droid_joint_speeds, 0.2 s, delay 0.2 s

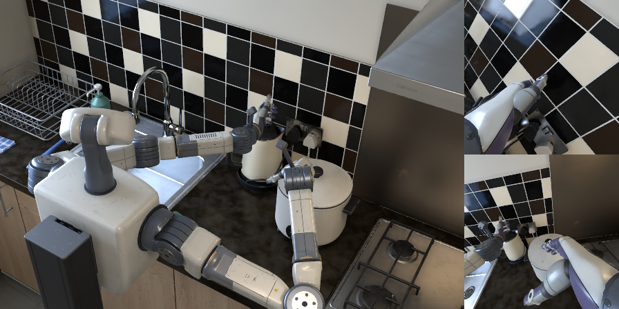R joints 10 78 16 125 -96 63 -109, 488 -304 355, 23 67 -71, 94 -33 0, 96, tips 16 -12 123, 21 105 124, 4 106 125, -12 107 122, -28 104 102. L joints 73 -10 -72 42 163 49 -12, 832 -116 291, 79 -60 -14, -60 -80 0, 0, tips 65 -96 80, 23 -81 104, 5 -84 111, -13 -78 106, -30 -68 91. Torso joints 804. Base. Camera -748 -860 1479, 67 40 -62, 53 -85 2

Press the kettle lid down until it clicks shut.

[0.00, 0.00, 0.00, 0.00, 0.00, 0.00, 0.00, 0.00, 0.000, 0.000, 0.000, 0.000, 0.000, 0.000, 0.000, 0.000, 0.000, 0.000, 0.000, 0.000, 0.000, 0.000, 0.000, 0.00, 0.00, 0.00, 0.00, 0.00, 0.00, 0.00, 1.00, 0.000, 0.000, 0.000, 0.000, 0.000, 0.000, 0.000, 0.000, 0.000, 0.000, 0.000, 0.000, 0.000, 0.000, 0.000, 0.000, 0.000, 0.000, 0.00]
